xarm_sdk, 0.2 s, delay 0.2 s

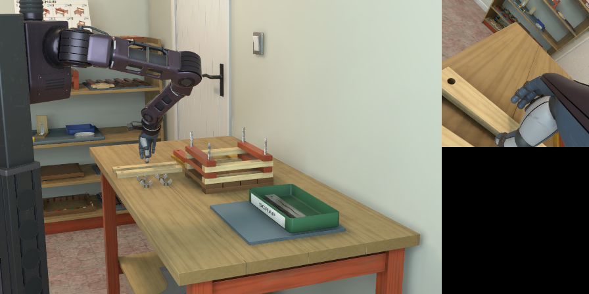R 442 -46 45, 0 0 -100, 58 82 0, 46, tips 13 10 105, 18 69 105, 3 69 105, -11 69 102, -23 71 91. Base. Camera -1029 -1426 544, 79 57 -23, 58 -81 -1
arm.set_servo_cartesian([441.9, -45.8, 44.7, 179.8, -0.1, 144.7])
arm.set_gripper_position(487)
arm.move_thumb(12.8, 10.0, 104.6)
arm.move_index(17.7, 68.7, 105.5)
arm.move_middle(3.2, 68.8, 105.4)
arm.move_ring(-10.5, 69.1, 102.2)
arm.move_little(-22.6, 71.1, 91.3)
base.move(0.0, 0.0, 0.0)

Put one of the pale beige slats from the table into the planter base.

arm.set_servo_cartesian([441.9, -45.8, 27.4, 179.8, -0.1, 144.7])
arm.set_gripper_position(470)
arm.move_thumb(12.7, 13.1, 104.6)
arm.move_index(17.7, 65.7, 105.5)
arm.move_middle(3.2, 65.9, 105.4)
arm.move_ring(-10.5, 66.1, 102.2)
arm.move_little(-22.7, 67.6, 91.3)
